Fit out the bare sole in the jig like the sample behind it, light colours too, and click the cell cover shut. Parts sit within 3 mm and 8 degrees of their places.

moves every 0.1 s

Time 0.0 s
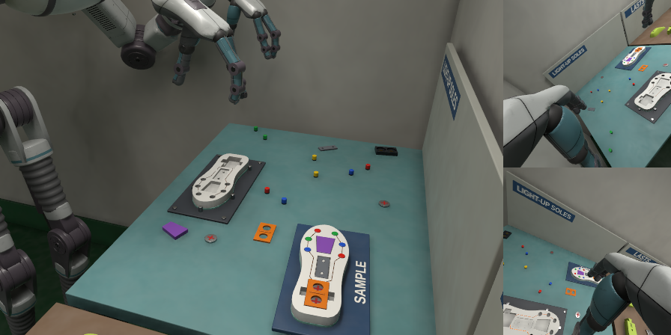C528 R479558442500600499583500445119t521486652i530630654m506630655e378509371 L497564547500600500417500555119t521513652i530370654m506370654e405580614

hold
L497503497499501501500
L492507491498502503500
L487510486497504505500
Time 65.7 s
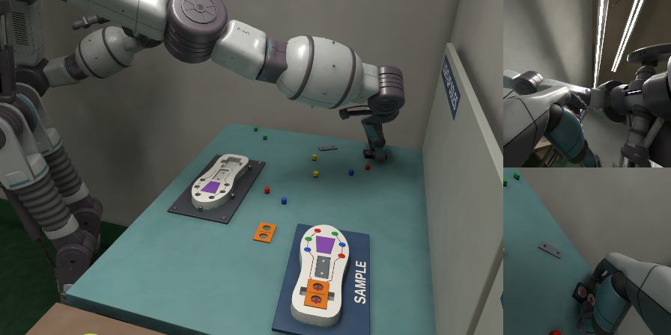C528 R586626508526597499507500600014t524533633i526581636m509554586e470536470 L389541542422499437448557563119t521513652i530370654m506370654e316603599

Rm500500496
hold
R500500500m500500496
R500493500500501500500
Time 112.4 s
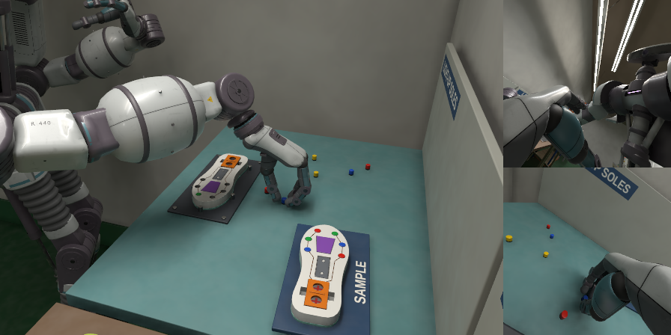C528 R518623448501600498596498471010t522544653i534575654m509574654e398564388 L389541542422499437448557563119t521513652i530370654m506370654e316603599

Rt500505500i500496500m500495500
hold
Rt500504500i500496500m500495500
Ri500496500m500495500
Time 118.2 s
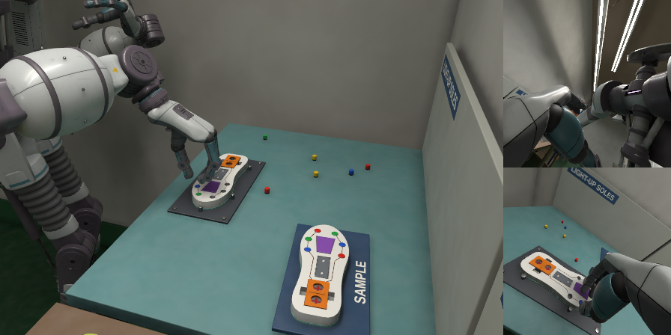C528 R470611454502600498596498470016t521540654i534576655m509576654e374549370 L389541542422499437448557563119t521513652i530370654m506370654e316603599

R529484510
R541490513
R550496516e535529528
R554498517e539528532
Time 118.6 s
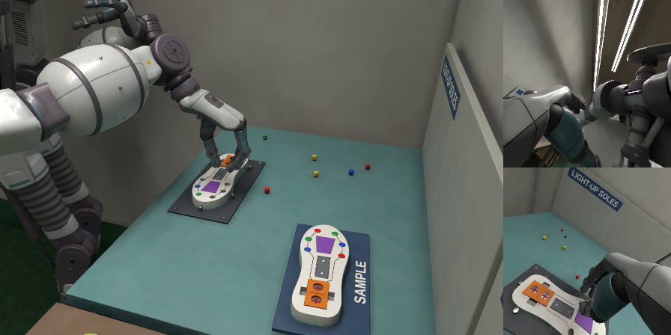C528 R487608460501600498596499471016t521540654i534576655m509576654e385558378 L389541542422499437448557563119t521513652i530370654m506370654e316603599

R555499518e539525533
R554500518e538522534
R554499518e538518535
R554500517e538515535
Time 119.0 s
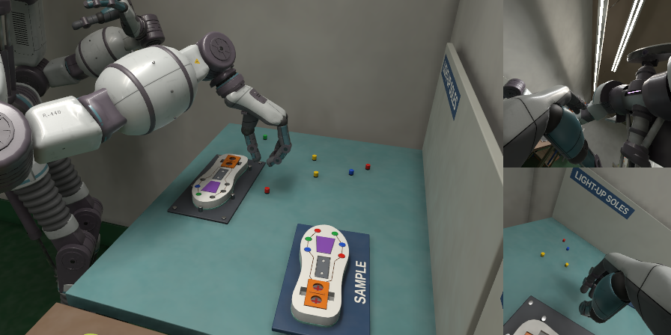C528 R510608467500600498596499471016t521540654i534576655m509576654e401567392 L389541542422499437448557563119t521513652i530370654m506370654e316603599

R555500517e538511535
R555501517e538508535
R555499518e537504536
R555500518e537502537
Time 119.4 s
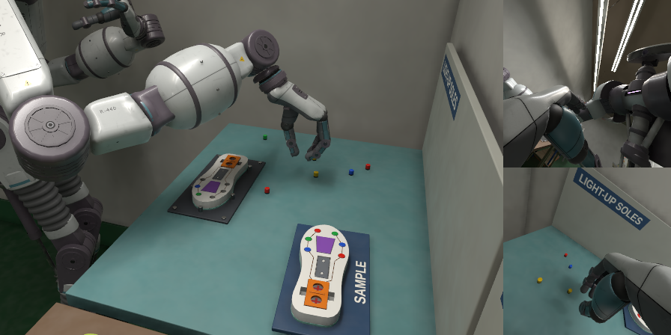C528 R533607475500600498596499471016t521540654i534576655m509576654e418571407 L389541542422499437448557563119t521513652i530370654m506370654e316603599

R554501518e536499537
R554503517500501499500e535497537
R554504517e534495537
R552509516
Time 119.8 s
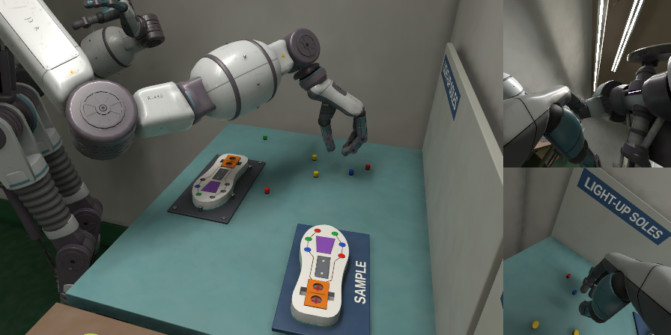C528 R555608482500600498595500470016t521540654i534576655m509576654e434569423 L389541542422499437448557563119t521513652i530370654m506370654e316603599

R547515515
R540516512
R529516509
R519515505
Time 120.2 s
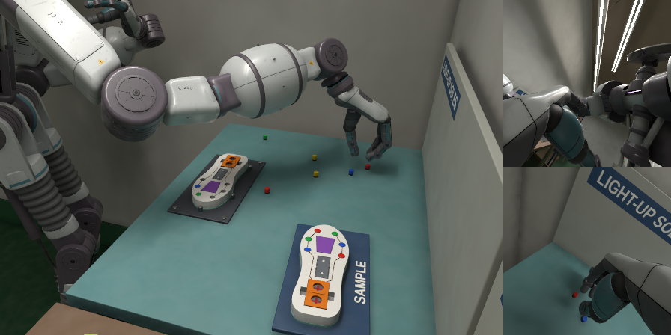C528 R571614487500600498595500470016t521540654i534576655m509576654e444566437 L389541542422499437448557563119t521513652i530370654m506370654e316603599

R511510502
R505506500
hold
hold
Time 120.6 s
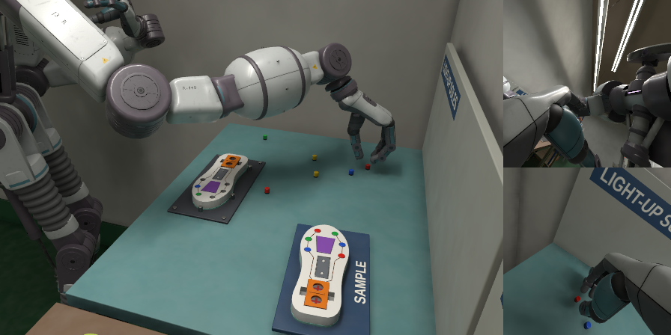C528 R573616487501600498595499470016t521540654i534576655m509576654e446566440 L389541542422499437448557563119t521513652i530370654m506370654e316603599

hold
R501502501
R503505504
R504508505
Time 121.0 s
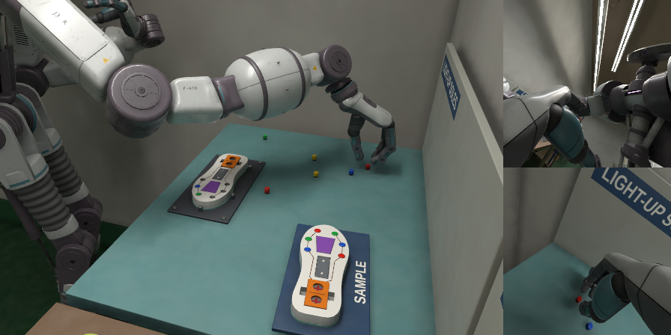C528 R573618488501600498595499470016t521540654i534576655m509576654e446566441 L389541542422499437448557563119t521513652i530370654m506370654e316603599

R504510505
R502511503
R501511501t500503500i500497500m500499500
R500508500t500502499i500498499m499500500
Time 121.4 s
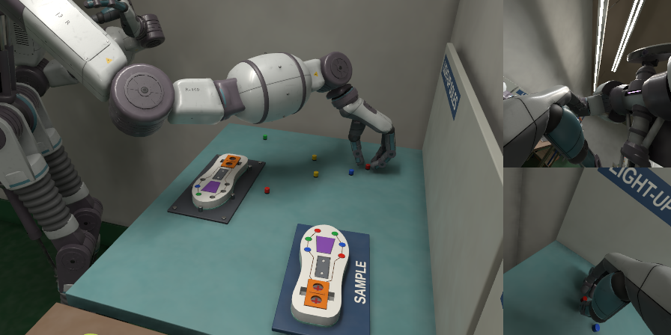C528 R574622489501600498595499470014t521541654i534575655m509576654e446567443 L389541542422499437448557563119t521513652i530370654m506370654e316603599

R500505500t500506498i499497499m500498499
R500503500t500501500i500499500m500498500
Rt500502500i500499500m500499500
Rt500502500i500498500
Rt500499500i500499500
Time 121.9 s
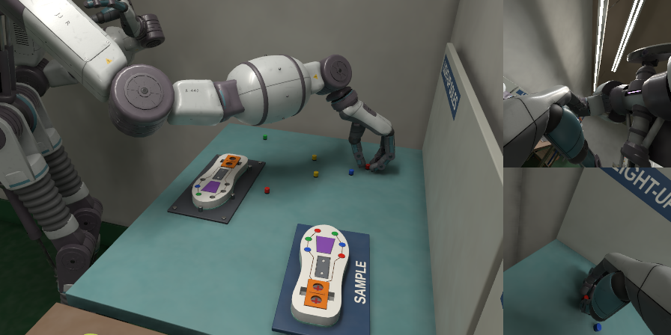C528 R574623489501600498595498470008t522545653i534572654m509575654e446567444 L389541542422499437448557563119t521513652i530370654m506370654e316603599

Rt500502500i500496500m500496500
Rt500502500i500496500
Ri500496500m500496500
Rt500501500m500496500
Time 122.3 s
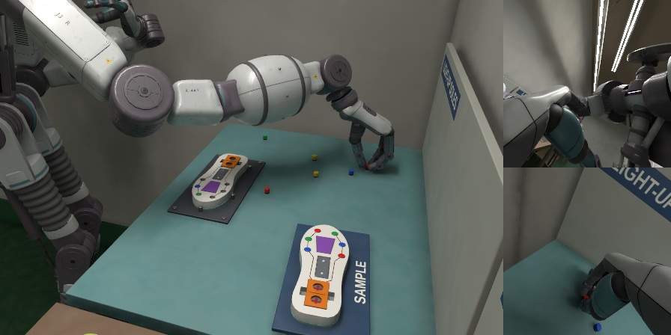C528 R574623489501600498595498470004t521546653i534569655m509571654e446567444 L389541542422499437448557563119t521513652i530370654m506370654e316603599

Rt500498500i500501500m500496500
Rm500496500
Rt500499500i499500500m500498500
Rt500504499i499497499m500500499
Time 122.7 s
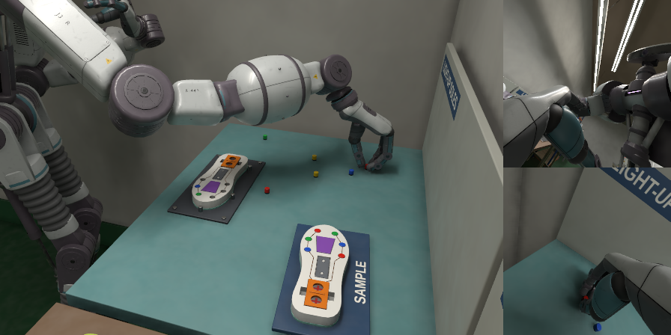C528 R574623489501600498595498470004t521544653i533570655m509567654e446567444 L389541542422499437447557563119t521513652i530370654m506370654e316603599

hold
hold
hold
R500493500t501502500m500499500
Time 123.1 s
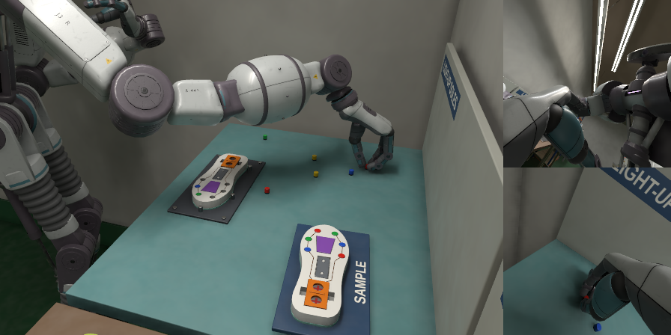C528 R574623489501600498595498470002t521545653i533569654m509568654e446567444 L389541542422499437447557563119t521513652i530370654m506370654e316603599

R499485500
R496475498e501494488
R490472495
R481472490
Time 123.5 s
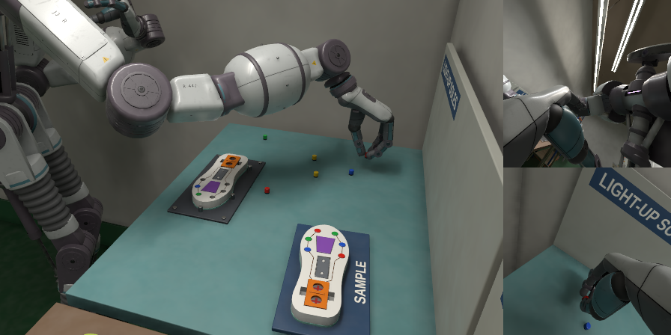C528 R572613488502600498595498470002t521545653i533568654m509567654e446566439 L389541542422499437447557563119t521513652i530370654m506370654e316603599

R472478486t501504499
R462486480
R456494477
R452499476e467507458
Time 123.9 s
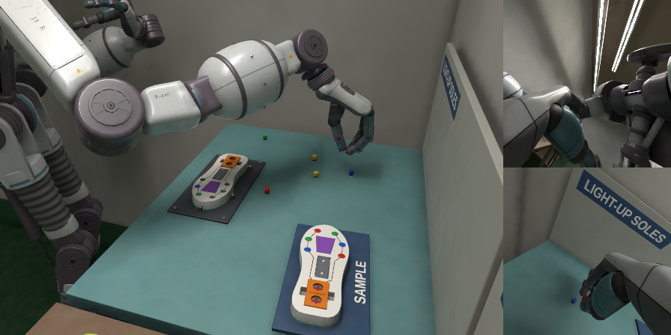C528 R556608480502600498595498470002t521546653i533569654m509567654e436569426 L389541542422499437447557563119t521513652i530370654m506370654e316603599

R451500476e466503458
R451500476
R451501476
R451502476
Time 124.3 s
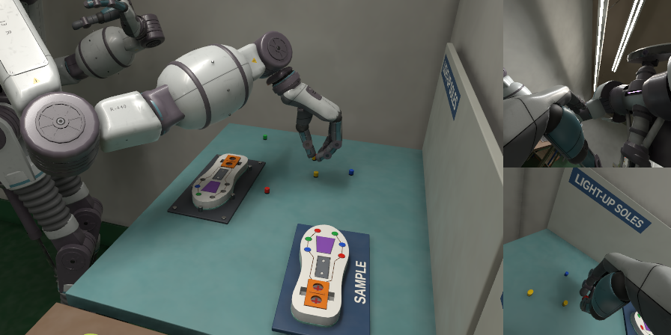C528 R536607470502600498595497470002t521546653i533569654m509567654e421570409 L389541542422499437447557563119t521513652i530370654m506370654e316603599

R451501476
R451501475e463489461
R451501475e463485460
R451500475e463483461
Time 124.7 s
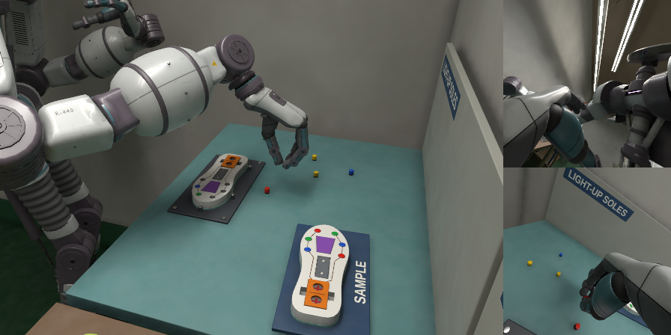C528 R516607461502600498595497470002t521546653i533569654m509567654e406566394 L389541542422499437447557563119t521513652i530370654m506370654e316603599

R450502476e462481463
R451502476e462476463
R452501476
R453506477
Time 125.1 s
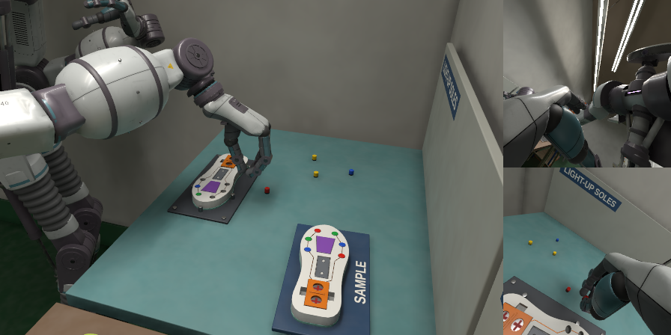C528 R495608451502600498595498470002t521546653i533569654m509567654e389557379 L389541542422499437447557563119t521513652i530370654m506370654e316603599

R456509478
R462512482
R470513486e479474481
R479512490e486481487
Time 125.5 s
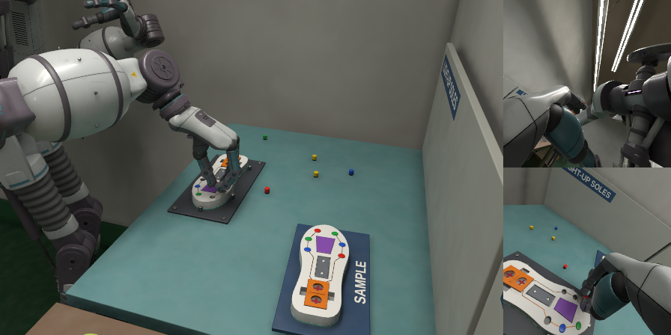C528 R480612444502600498595498470002t521546653i533569654m509567654e377546368 L389541542422499437447557563119t521513652i530370654m506370654e316603599

R487509492
R492507496
hold
hold
hold
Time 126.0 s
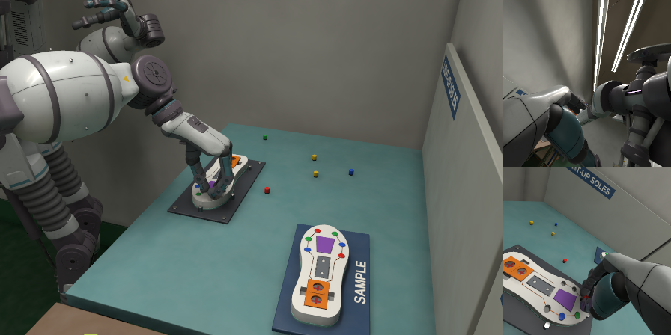C528 R478614443501600498595498470002t521546653i533569654m509567654e374542366 L389541542422499437448557563119t521513652i530370654m506370654e316603599

R501502500
R500503500
R500504500
R500503500
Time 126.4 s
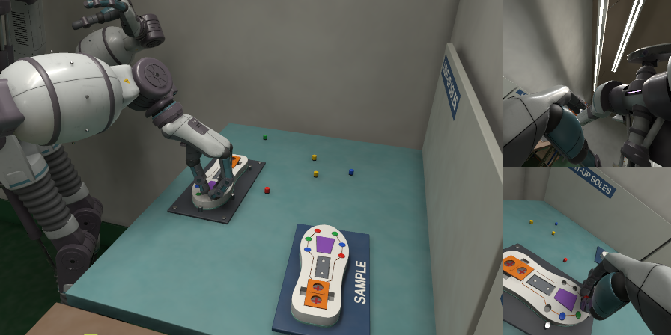C528 R478616443501600498595498470002t521546653i533569654m509567654e374543367 L389541542422499437448557563119t521513652i530370654m506370654e316603599

R500502500
R500502500
hold
hold
